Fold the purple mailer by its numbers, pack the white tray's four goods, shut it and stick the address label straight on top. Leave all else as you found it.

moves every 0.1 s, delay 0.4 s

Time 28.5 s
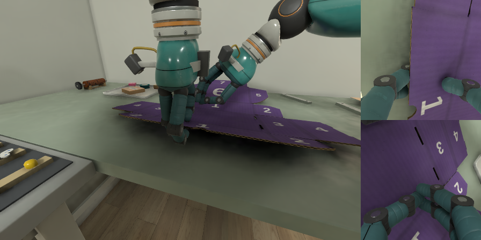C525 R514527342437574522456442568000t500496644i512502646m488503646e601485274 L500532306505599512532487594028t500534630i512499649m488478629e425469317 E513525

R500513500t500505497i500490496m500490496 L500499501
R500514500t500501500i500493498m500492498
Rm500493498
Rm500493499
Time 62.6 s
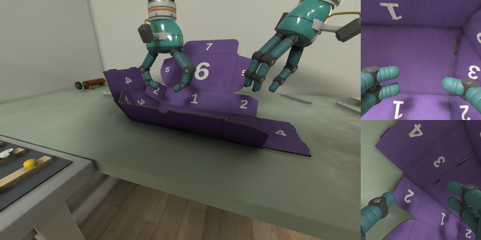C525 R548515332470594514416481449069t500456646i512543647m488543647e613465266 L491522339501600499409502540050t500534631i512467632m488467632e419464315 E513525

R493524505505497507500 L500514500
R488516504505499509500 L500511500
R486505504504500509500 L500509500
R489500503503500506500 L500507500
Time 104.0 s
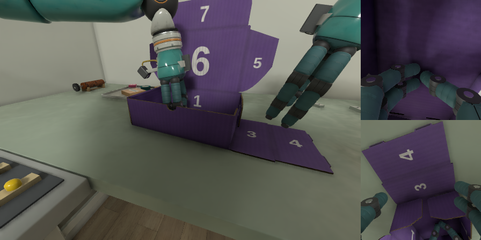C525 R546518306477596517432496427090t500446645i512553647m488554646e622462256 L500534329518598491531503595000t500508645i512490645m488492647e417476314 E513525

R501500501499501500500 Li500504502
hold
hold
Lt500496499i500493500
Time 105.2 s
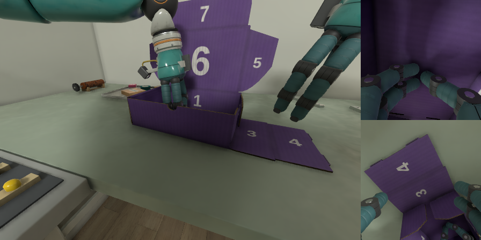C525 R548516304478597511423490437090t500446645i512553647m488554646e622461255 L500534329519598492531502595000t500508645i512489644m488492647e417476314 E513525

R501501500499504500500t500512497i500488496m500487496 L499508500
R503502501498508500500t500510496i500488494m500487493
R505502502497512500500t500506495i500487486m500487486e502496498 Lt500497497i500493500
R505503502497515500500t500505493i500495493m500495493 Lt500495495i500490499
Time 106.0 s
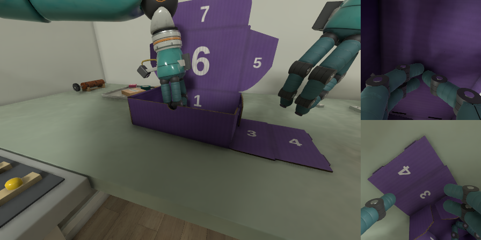C524 R550517304480597511415488449059t500458641i512535637m488535636e622460255 L500533328518598491531503595000t500509645i512495645m488492647e417476314 E513525

R506503501497517500500t500502501i500499500m500499500 Lt500503503i500501503
R506503500497517499500t500504502i500496499m500496499 Lt500504503i500506502
R505503500496517499500t500501499i500500499m500500501 Lt500506504i500509501
R505503501496517500500t500500497i500501500m500501500 Lt500506504
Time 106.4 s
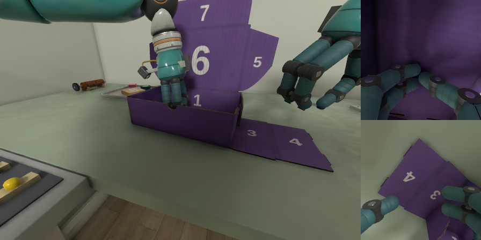C525 R552518304483598511405487474052t500464633i512533632m488533632e623459255 L500534329519598491531503595000t500506643i512492643m488492647e417476314 E513525

R506503502496517500500 Lt500506503i500504502
R506503501496517500500e499495500 Lt500507502i500497503
R505503501497516500500e499496500 Li500491504
R505503501497516499500
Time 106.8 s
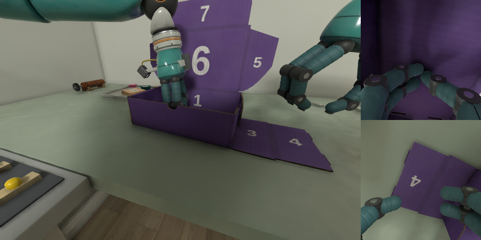C524 R554519304486599510401486497047t500467634i512531631m488531632e623460255 L500533328519598491531503595000t500509645i512495645m488492647e417476314 E513525

R506506501496517499500
R504514502497514500500
R501528502498508500500
R499533501499504500500
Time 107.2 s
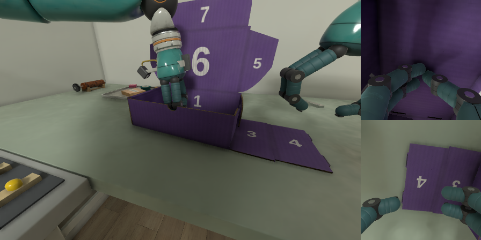C524 R557520304489599508404487526049t500466631i512533632m488533632e623459255 L500534328519598491531503595000t500511646i512498646m488492647e417476314 E513525

R499527501
R499519502
R499512502
R499507501
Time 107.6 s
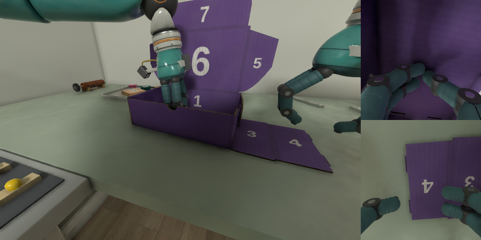C524 R558527304490599505410489542049t500466631i512533632m488533632e622462256 L500534328519598491531503595000t500511646i512497646m488492647e417476314 E513525

hold
hold
hold
hold
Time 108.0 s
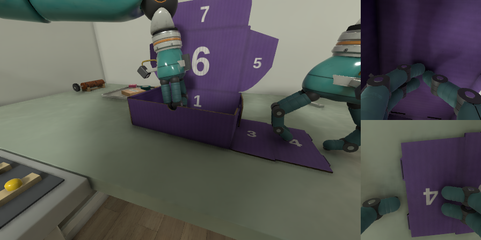C525 R557536305490599505411489544049t500466631i512533632m488533632e622467256 L500534328519598491531503595000t500511646i512497646m488492647e417476314 E513525

hold
hold
R500500501
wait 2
R497500501
R495500502
R494500503
R495501504
R495501503
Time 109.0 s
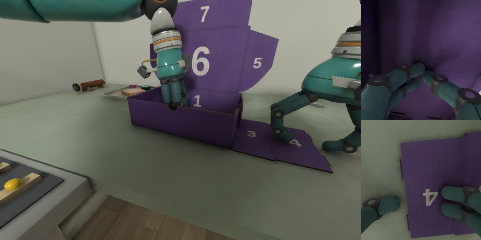C525 R557537305490599506411489544049t500466631i512533632m488533632e622468257 L500534328519598491531503595000t500511646i512497646m488492647e417476314 E513525

R496500502
R497497502
R497495502
R497493502t500503499
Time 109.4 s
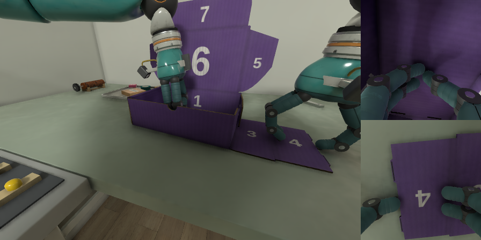C525 R555537306490599506411489544050t500466631i512533632m488533632e620468258 L500534328519598491531503595000t500511646i512497646m488492647e417476314 E513525

R496491502t500504499
R495488503
R494486504t500506498e496491505
R492486505t500508498e494490507
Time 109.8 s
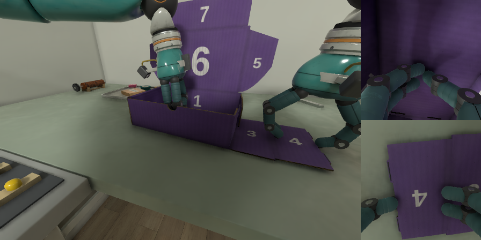C524 R554535306490599505411489544053t500463632i512533632m488533632e619468259 L500534329519598491531503595000t500511646i512497646m488492647e417476314 E513525

R490486505
R487486506t500510497
R486487507t500510497
R485490508t500510497
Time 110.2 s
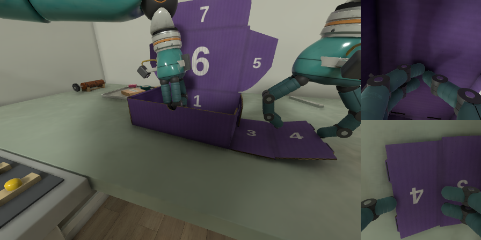C524 R553529307491599505411489544054t500461632i512533632m488533632e619465261 L500534329518598491531503595000t500511646i512497646m488492647e417476314 E513525

R485493508t500509498
R490497505
R495500503t500505501
Rt500502501
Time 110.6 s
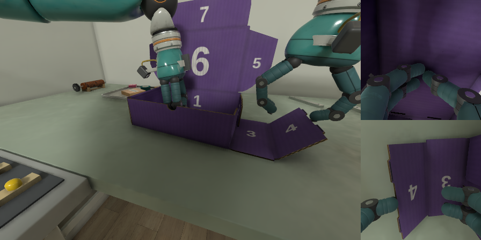C524 R548523309491599505411490544051t500465630i512533632m488533632e616462264 L500534329518598491531503595000t500511646i512497646m488492647e417476314 E513525

R500501501t500496502
Rt500494502
hold
R502500500
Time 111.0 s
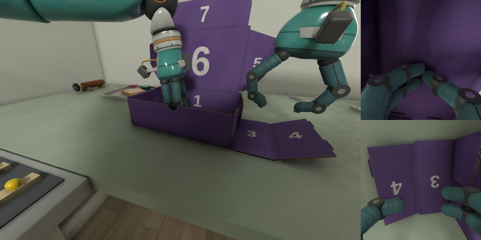C525 R545521310490599505411489544043t500473629i512533632m488533632e613462267 L500534329519598491531503595000t500511646i512497646m488492647e417476314 E513525

R508498497t500498500
R517498493t500499500
R526506489
R529516486
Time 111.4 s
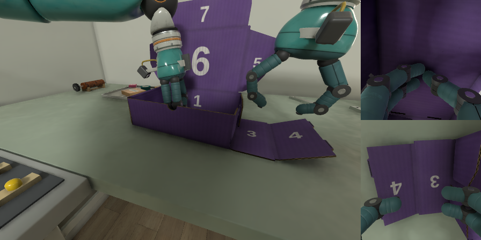C525 R545521310490599506411489544048t500467631i512533632m488533632e613462267 L500534329519598491531503595000t500511646i512497646m488492647e417476314 E513525

R521527490500500501500
R509532497
R496524503501500501500
R486511508501500502500
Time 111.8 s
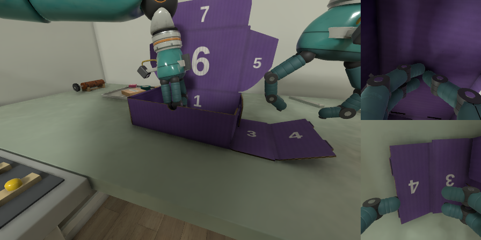C525 R554523306490599506411489544049t500466631i512533632m488533632e618461261 L500534329519598491531503595000t500511646i512497646m488492647e417476314 E513525

R483496509502500504500e493499509
R483484509503500506500
R485473508504500508500
R485467508505500511500
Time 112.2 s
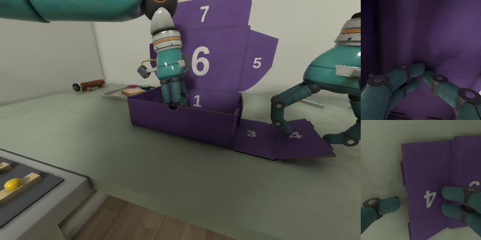C525 R556533305488599507411487543049t500466631i512533632m488533632e622466256 L500534329519598491531503595000t500511646i512497646m488492647e417476314 E513525

R484467509506500513500
R483470509506500514500
R481473510507500515500
R480477511507500515500t500501499
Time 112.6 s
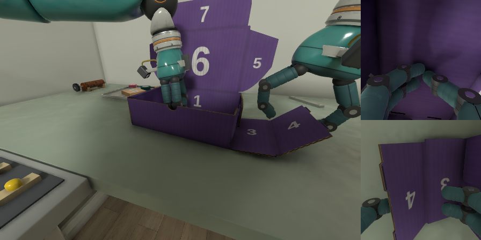C525 R548525309478597512413475542050t500466631i512533632m488533632e620465258 L500534329519598491531503595000t500511646i512497646m488492647e417476314 E513525

R478482512507500516500
R476487512507500516500e502508498
R478491511507500514500e500508500
R481494510506500512500t500501500
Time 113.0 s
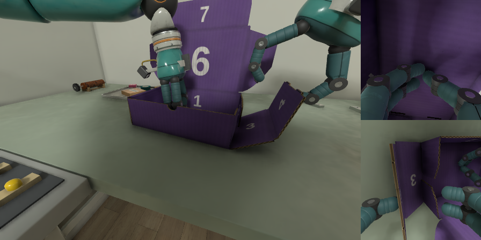C525 R540511313458588521421453539050t500465631i512533632m488533632e623463255 L500534329519598491531503595000t500511646i512497646m488492647e417476314 E513525

R486497508504500509500
R493499505502500505500
R502501500501500502500
R510503495
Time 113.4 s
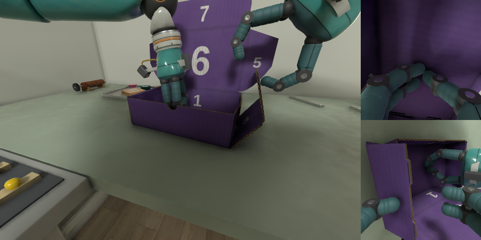C525 R531505317442576529432435533050t500466630i512533632m488533632e623466254 L500533329519598491531503595000t500511646i512497646m488492647e417476314 E513525

R521507490
R530510485t500500501
R536512479
R540514475
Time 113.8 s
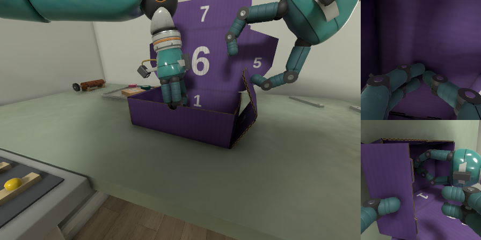C525 R528504319435569532438428530049t500466630i512533632m488533632e623469254 L500533329519598491531503595000t500511646i512497646m488492647e417476314 E513525

R540516474
R538520474e510484458
R535524476499499499500
R530527479499499498500
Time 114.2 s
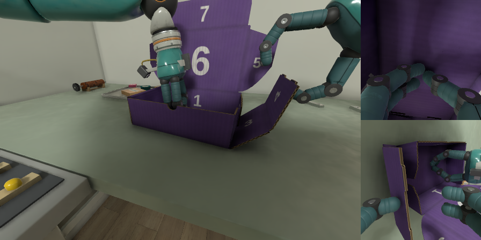C525 R542509311436569533438428530049t500466631i512533632m488533632e630467241 L500533329519598491531503595000t500511646i512497646m488492647e417476314 E513525

R515530487499500498500
R497527497499500498500
R480513507501500503500
R469497515505500510500
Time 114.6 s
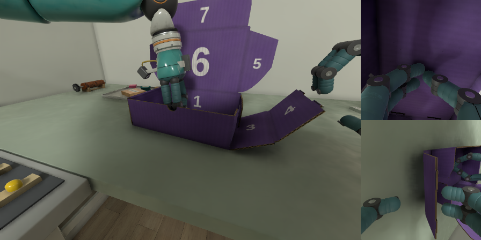C524 R556517300436570532437428530049t500466631i512533632m488533632e635462222 L500534329519598491531503595000t500511646i512497646m488492647e417476314 E513525

R465491518506500513500
R464491518507500514500e495525518
R464493519507500515500e493528519
R464495518507500515500
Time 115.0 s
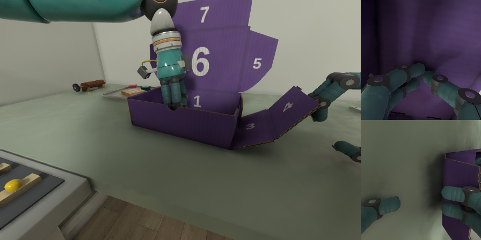C525 R554526299434568533439426529049t500466631i512533632m488533632e636466221 L500534328519598491531503595000t500511646i512497646m488492647e417476314 E513525

R466496517507500514500
R470499515506500512500
R478500512504500508500m500501501
R486500508502501505500
